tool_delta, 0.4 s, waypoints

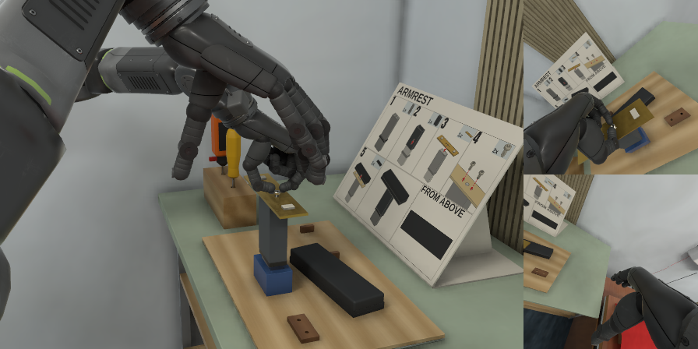R -13 175 508, 0 100 0, 100 0 8, 96, tips 15 -12 123, 21 106 124, 4 106 125, -13 107 122, -28 104 102. L 27 345 864, 0 100 0, -95 0 -30, 1, tips 17 -34 107, 19 -55 108, 7 -45 63, -10 -42 56, -22 -41 51. Camera 1236, 0 34 94, 100 0 0

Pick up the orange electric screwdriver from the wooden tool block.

R500500500500500500500 L501500501500500500508t500505500i499492500m500501505r500501504l500501504
